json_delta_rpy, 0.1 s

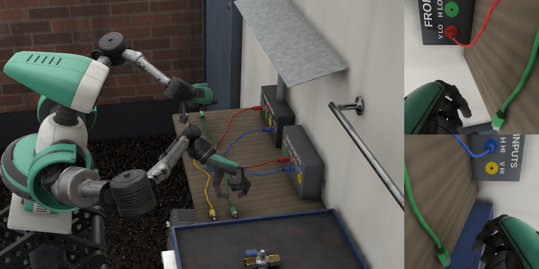R 557 -283 972, 3 -73 -68, 100 1 3, 12, tips 18 28 106, 17 66 108, 6 43 74, -10 40 66, -22 39 60. L 556 292 970, 2 73 -69, -100 1 -3, 11, tips 17 -29 107, 18 -66 107, 6 -44 74, -10 -40 66, -22 -39 60. Base. Camera 252 -1611 2020, 14 84 -52, 99 -16 -1

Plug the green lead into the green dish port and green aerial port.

{"right": {"position": {"x": -0.1, "y": -0.6, "z": -10.5}}, "left": {"position": {"x": -0.1, "y": -0.5, "z": -10.0}, "grip": 0.12}}
